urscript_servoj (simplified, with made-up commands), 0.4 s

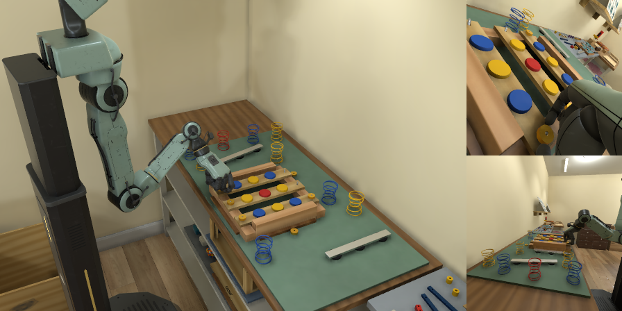R joints -10 -3 124 -40 -111 66, 454 -58 60, 0 0 -100, 27 -96 0, 20, tips 18 30 128, 23 82 131, 8 54 77, -13 51 68. Torso joints 663. Camera -312 -1288 1112, 48 71 -52, 83 -56 -1
servoj([-0.1700, -0.0597, 2.1622, -0.6968, -1.9291, 1.1573])
rq_move(212)
set_thumb([0.018, 0.030, 0.128])
set_index([0.023, 0.082, 0.131])
set_middle([0.008, 0.054, 0.077])
set_ring([-0.013, 0.051, 0.068])
set_torso([0.663])

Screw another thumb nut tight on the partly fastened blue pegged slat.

servoj([-0.0927, -0.0467, 2.2192, -0.6661, -1.9018, 1.0041])
rq_move(194)
set_thumb([0.021, 0.024, 0.128])
set_index([0.022, 0.089, 0.130])
set_middle([0.008, 0.052, 0.089])
set_ring([-0.013, 0.048, 0.079])
